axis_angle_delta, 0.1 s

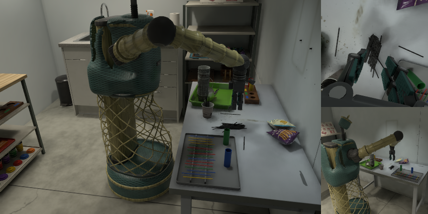R 732 -184 144, 1 1 -100, 22 -98 -1, 46. Base. Camera 874 -1502 778, -37 82 -45, 92 39 -4

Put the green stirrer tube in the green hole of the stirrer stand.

position: -0.4 -5.7 -0.1; rotation: -0.91 0.36 -0.18 0.3
base: 0.0 0.0 0.0
